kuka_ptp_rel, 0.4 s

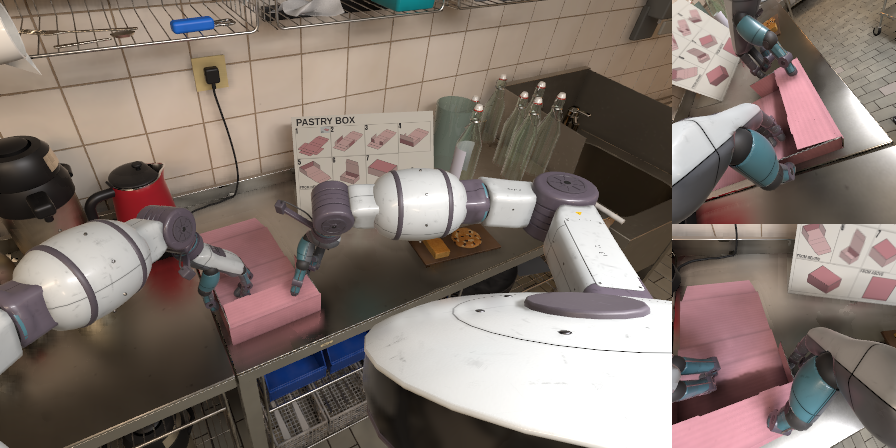R joints 111 42 -89 111 69 -83 115, 702 -66 958, -17 44 -88, 71 -57 -42, 55, tips 20 6 153, 20 109 155, 8 55 85. L joints 121 42 -104 94 106 -58 -33, 739 122 934, -4 22 -97, -18 96 23, 48, tips 26 -43 152, 30 -113 155, 6 -112 154. Torso joints 442. Base. Camera 75 191 1700, 67 -37 -64, -46 -89 3

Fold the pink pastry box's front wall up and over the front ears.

R: PTP_REL {A1 -0.20, A2 0.31, A3 0.01, A4 0.15, A5 -0.17, A6 0.14, A7 -0.13}
R: GRIP(40.5)
R: SET_thumb({thumb_x -0.7, thumb_y -0.3, thumb_z 0.1})
R: SET_index({index_x -0.2, index_y -0.4, index_z 0.0})
R: SET_middle({middle_x 0.0, middle_y 0.1, middle_z 1.5})
L: PTP_REL {A1 0.02, A2 0.00, A3 -0.01, A4 0.05, A5 -0.03, A6 0.01, A7 0.06}
L: GRIP(45.3)
